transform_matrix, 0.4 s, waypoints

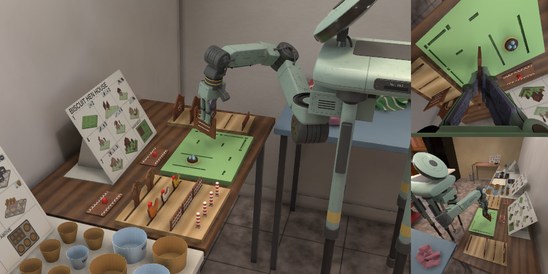R 602 -5 155, 17 -11 -98, 51 86 0, 6. Base. Camera 57 1610 926, 29 -85 -45, -95 -33 1
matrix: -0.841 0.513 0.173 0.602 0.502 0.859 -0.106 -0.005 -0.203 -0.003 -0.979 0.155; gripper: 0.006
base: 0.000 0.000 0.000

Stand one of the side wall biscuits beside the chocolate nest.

matrix: -0.973 0.091 0.210 0.603 0.090 0.996 -0.014 0.106 -0.211 0.005 -0.978 0.141; gripper: 0.008
